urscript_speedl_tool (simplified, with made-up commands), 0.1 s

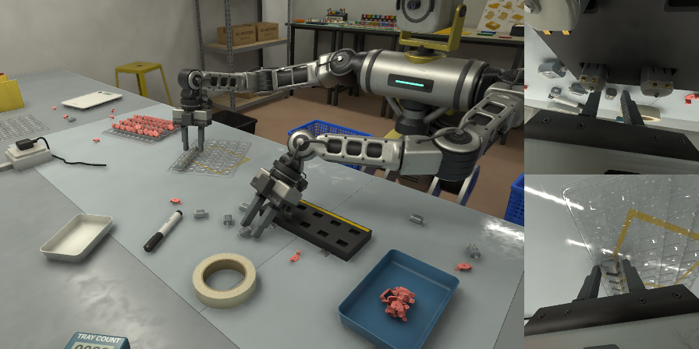R -226 463 1034, -4 98 -17, 98 1 -22, 39. L -31 469 624, -55 76 -34, 53 0 -85, 34. Base. Camera 486, -1 48 88, 100 2 0

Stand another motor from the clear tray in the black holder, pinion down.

right: speedl(in_tool([0.000, 0.000, 0.000, 0.00, 0.00, 0.00]), a=5)
right: rq_move(254)
left: speedl(in_tool([0.000, 0.000, 0.000, 0.00, 0.00, 0.00]), a=5)
left: rq_move(254)
set_base([0.000, 0.000, 0.00])
